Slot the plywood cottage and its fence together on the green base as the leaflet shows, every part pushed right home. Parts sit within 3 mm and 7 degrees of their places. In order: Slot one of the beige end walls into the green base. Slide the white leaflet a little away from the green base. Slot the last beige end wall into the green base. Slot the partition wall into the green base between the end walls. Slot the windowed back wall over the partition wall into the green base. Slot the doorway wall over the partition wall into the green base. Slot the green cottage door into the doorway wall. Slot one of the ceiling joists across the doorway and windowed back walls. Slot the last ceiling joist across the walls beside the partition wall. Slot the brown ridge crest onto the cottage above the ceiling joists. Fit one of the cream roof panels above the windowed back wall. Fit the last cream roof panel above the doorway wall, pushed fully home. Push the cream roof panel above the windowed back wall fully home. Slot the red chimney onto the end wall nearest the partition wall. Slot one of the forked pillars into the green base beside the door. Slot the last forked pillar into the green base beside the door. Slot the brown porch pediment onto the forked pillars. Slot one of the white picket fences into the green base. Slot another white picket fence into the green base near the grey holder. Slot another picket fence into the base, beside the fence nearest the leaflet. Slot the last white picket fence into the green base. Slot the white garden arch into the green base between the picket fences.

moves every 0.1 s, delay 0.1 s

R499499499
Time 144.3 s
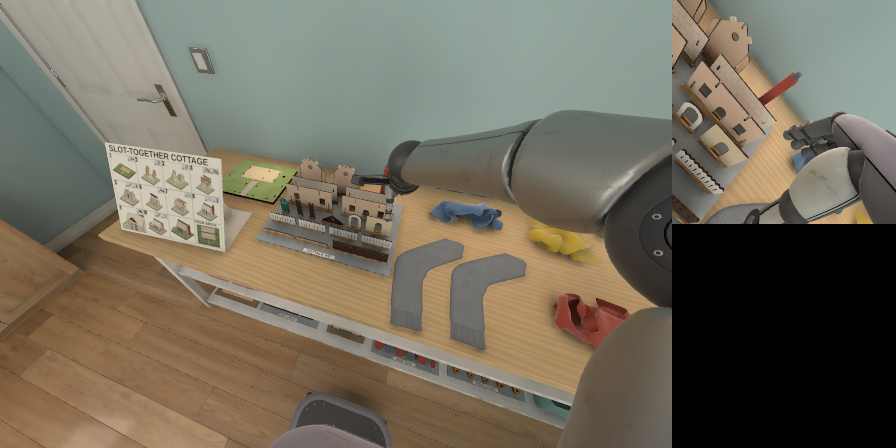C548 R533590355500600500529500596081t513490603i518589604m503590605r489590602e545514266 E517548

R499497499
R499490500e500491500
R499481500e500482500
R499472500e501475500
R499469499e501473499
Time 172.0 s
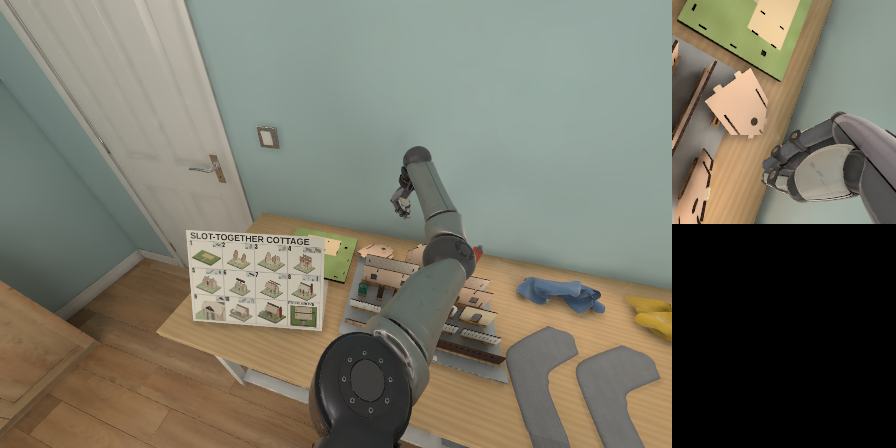C540 R557609397546586478443547567000t513537604i520545605m505542605r492535551e552577321 E425540

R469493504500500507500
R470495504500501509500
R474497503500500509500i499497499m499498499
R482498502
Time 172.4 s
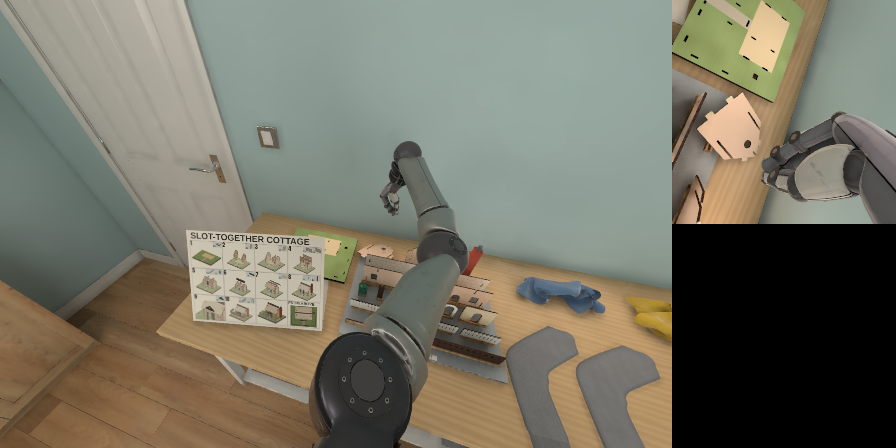C540 R547606399540589478440543567000t514537604i520545605m505542605r492535551e550576323 E425540

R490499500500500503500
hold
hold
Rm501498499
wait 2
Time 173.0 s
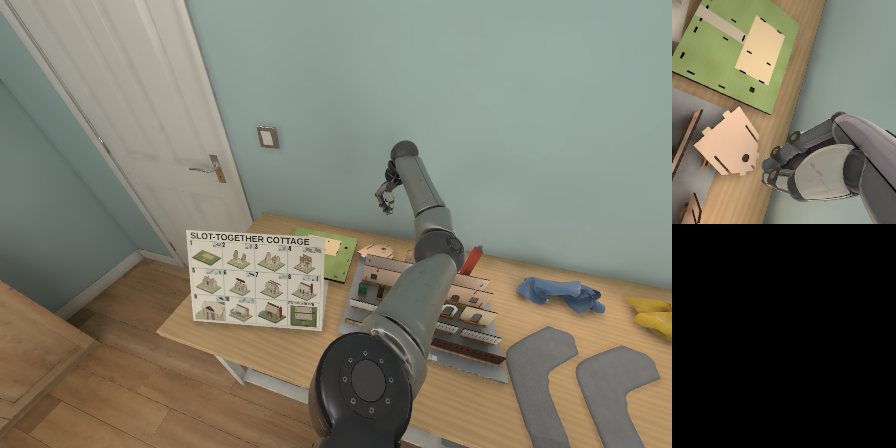C540 R543606399536591478438541567000t513537604i520544605m505541605r492535551e548576324 E425540

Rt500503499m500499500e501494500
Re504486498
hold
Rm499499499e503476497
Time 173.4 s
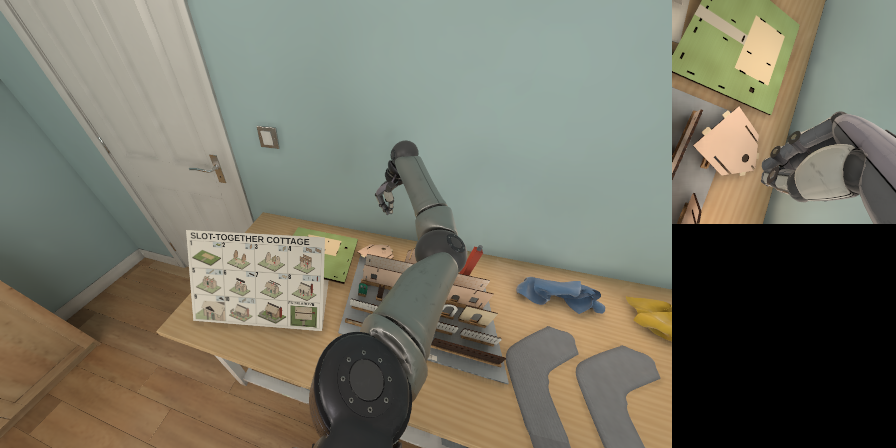C540 R543607399536591478438541567000t514537604i520544605m505541605r492535551e549575323 E425540

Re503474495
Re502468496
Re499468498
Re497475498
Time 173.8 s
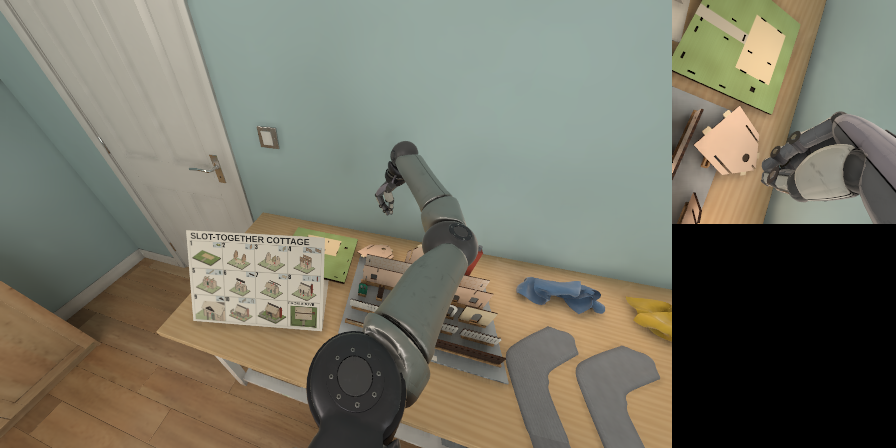C540 R544607399537590478438541567000t513537604i520544605m504541605r492535551e550567322 E425540

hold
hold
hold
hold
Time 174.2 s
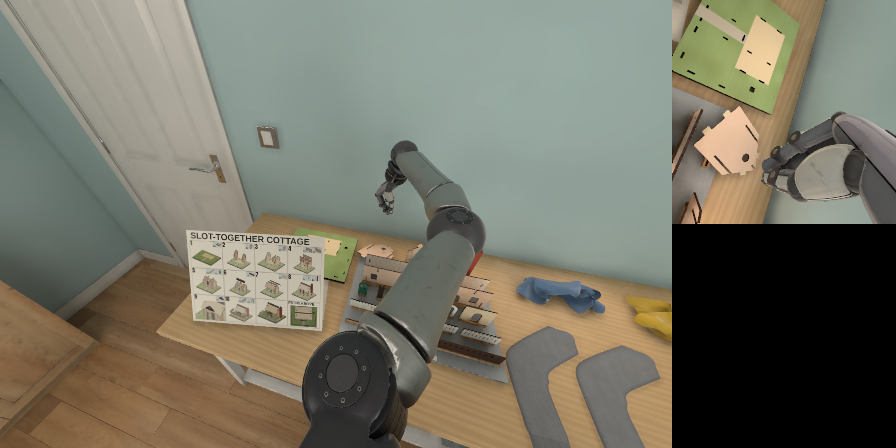C540 R544606399536591478438541567000t513537604i520544605m504541605r492535551e550561321 E425540

hold
R499499499t500498500i501505501m501501500
Rt497478503i504526502m501517504r500499509
Rt499452498i503547496m501543501r499509532
Rt499444491i499556486m500559492r497547545
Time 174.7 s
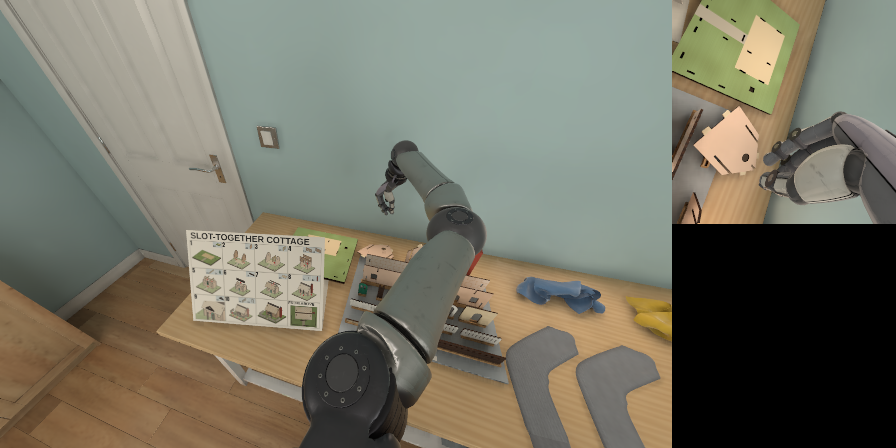C540 R544606399536591478438541567013t512528606i522557607m505549607r492534555e550561321 E425540

Rt500454486i496543483m498554483r497575529
Rt500471485i496523487r499566509
Rt500485489i497510493
Rt501493494m499504496r501511494
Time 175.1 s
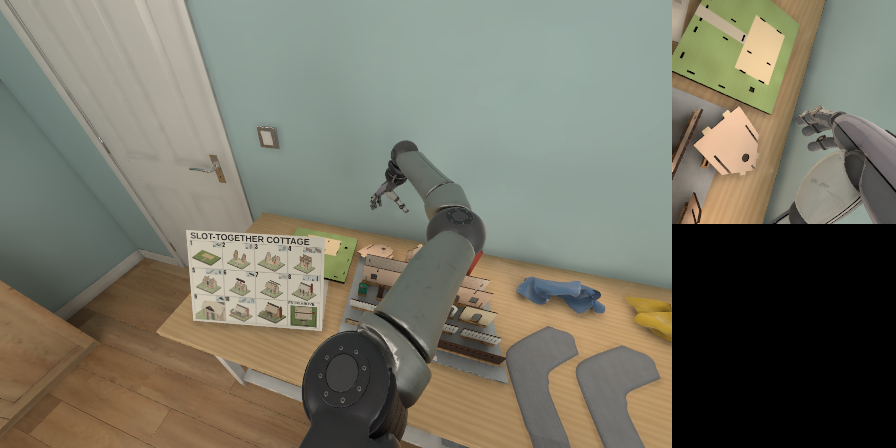C540 R544606399536591478438541567081t512474594i519608592m504609593r489602593e550561321 E425540

Rt501497497r500506496
B494496499
Rt500499499r500503498 B482487497
B470478496
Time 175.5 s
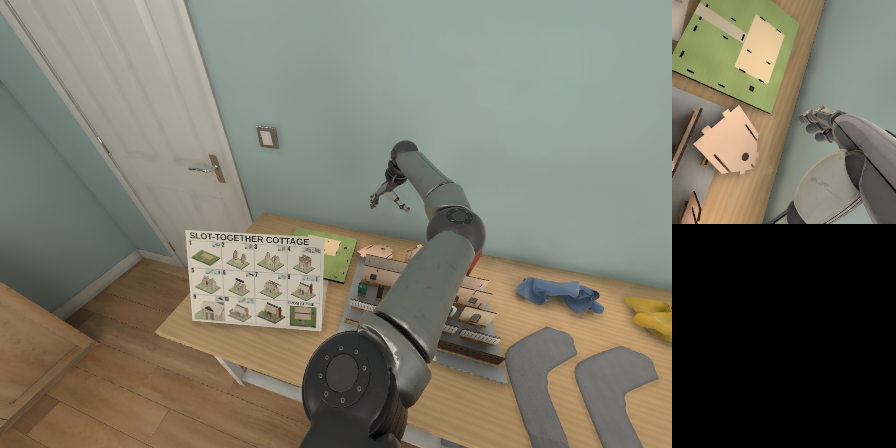C540 R544606399537590478439541567081t513469589i518610590m503610591r489610588e551561321 E425540

B464473495
B465474495
B474481496
B488491498
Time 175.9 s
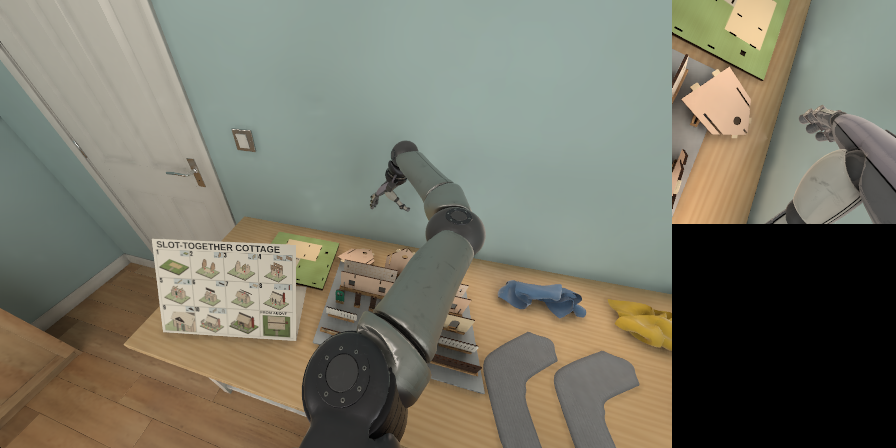C540 R543607399536591478438541567081t513469589i518610590m503610591r489611588e546561320 E425540

hold
hold
hold
hold
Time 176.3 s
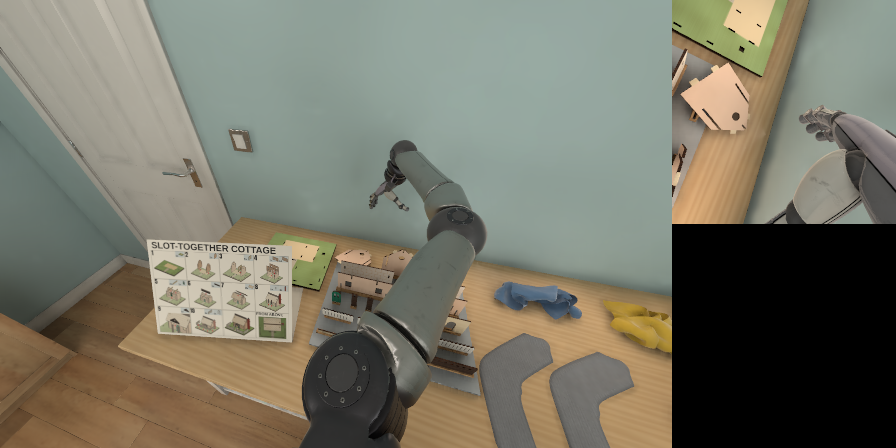C540 R543606399537590478438541567081t513469589i518610590m503610591r489611588e551560321 E425540

hold
hold
hold
hold
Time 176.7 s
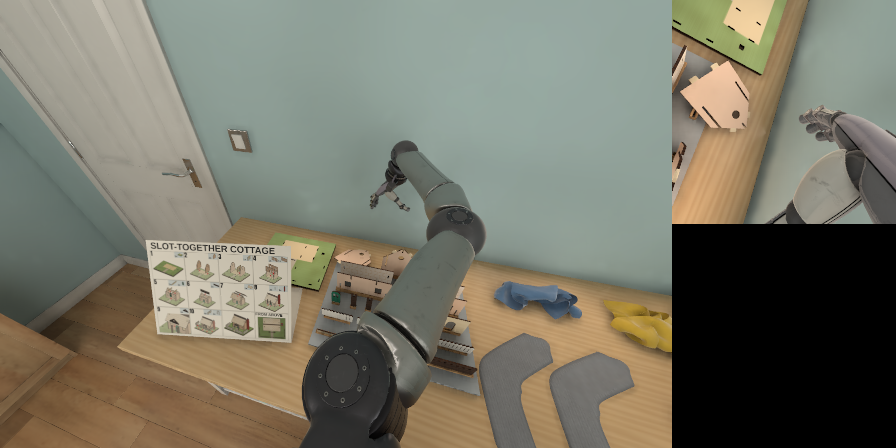C540 R544607399536591478438541567081t513469589i518610590m503610591r489611588e550561321 E425540

R499503499e499504501
R500510499e499511501
R499518499e499520501
R498526499e499526501
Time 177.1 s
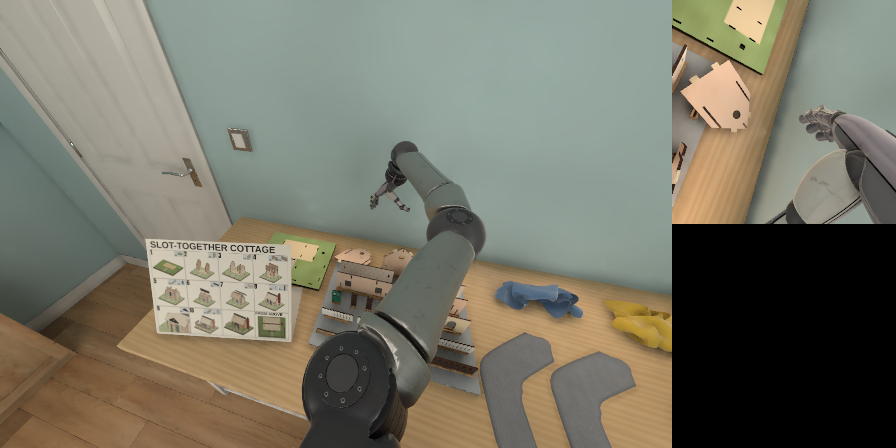C540 R544607399536591478438541567081t513469589i518610590m503610591r489611588e550560321 E425540

R498532499e499529501
R499532499e499530501
R499530499e499530501
R499527499e499529501
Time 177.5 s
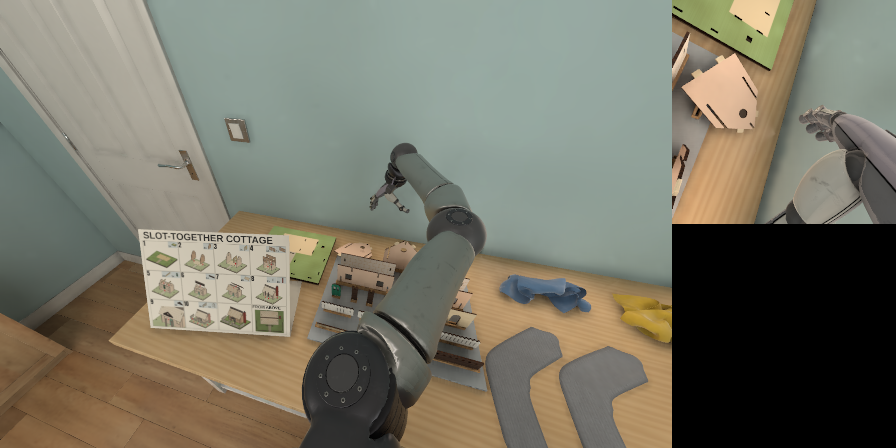C540 R544608399536591478438541567081t513469589i518610590m503610591r489611588e550560321 E425540

R499527499e499529501
R499526499e499528501
R499525499e499528501
R499521499e498526502
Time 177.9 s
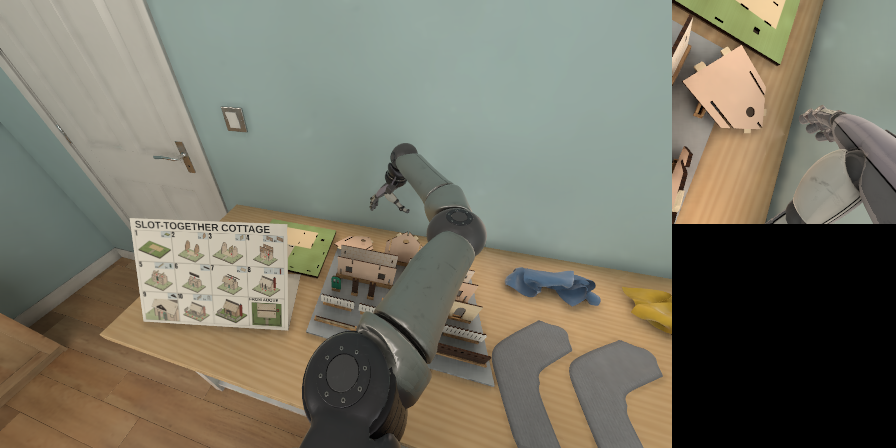C540 R544608399536591478438541567081t513469589i518610590m503610591r489611588e550560321 E425540

R499514499e498521502
hold
hold
hold
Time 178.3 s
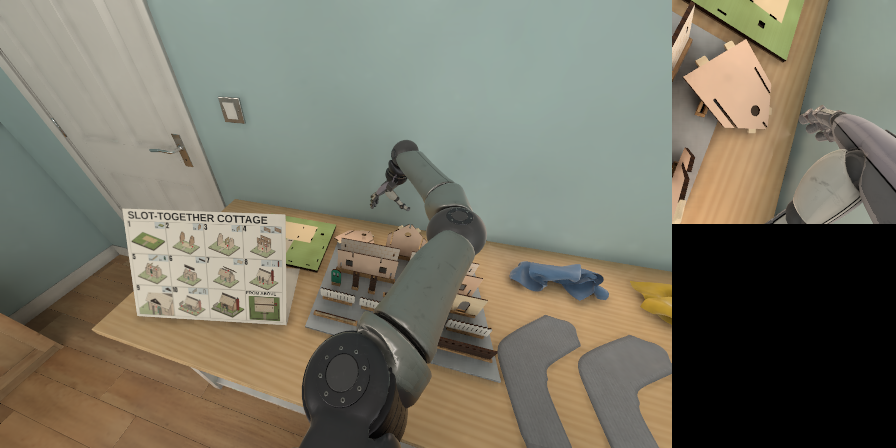C540 R544606399536591478438541567081t513469589i518610590m503610591r489611588e550560321 E425540

hold
R492501500500500502500
R485502502500500505500
R477503503500500509500
R472505504500501512500
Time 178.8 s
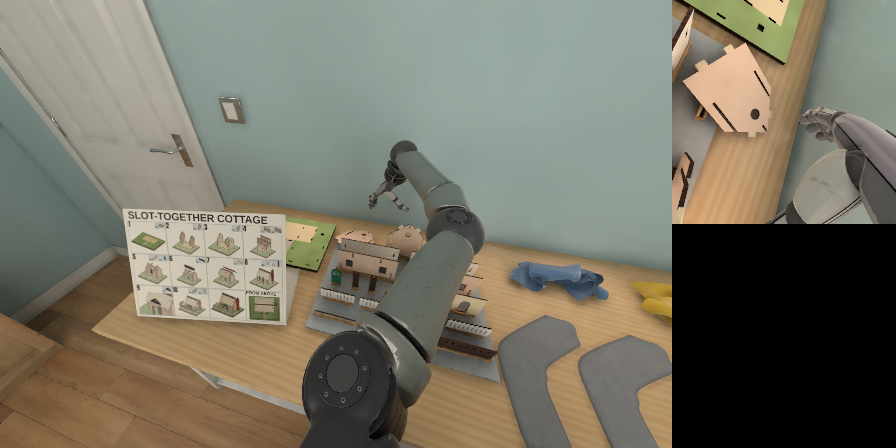C540 R542607400534591478437540567081t513469589i518610590m503610591r489611588e550561322 E425540

R468510504500501515500
R465515505500501517500
R465523505500501518500
R467530505500501517500
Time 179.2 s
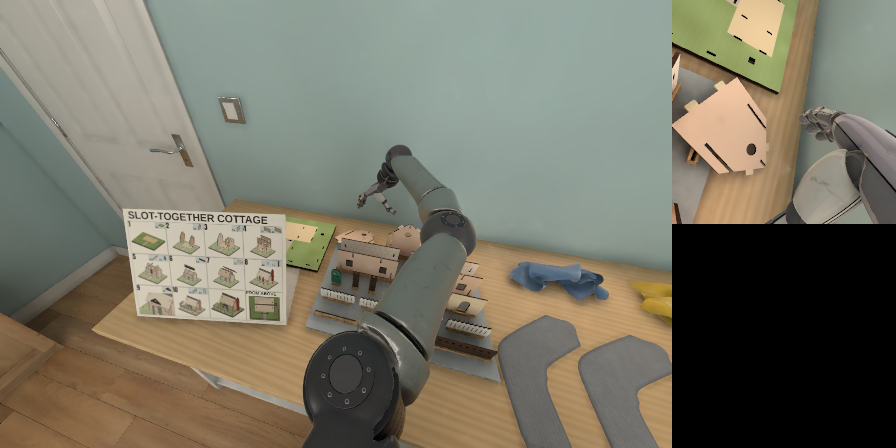C540 R531610401519596478432529568081t513469589i518610590m503610591r489611588e548565323 E425540

R474535504500501515500
R481536503500501512500
R488533501500500509500
R493529500500500506500
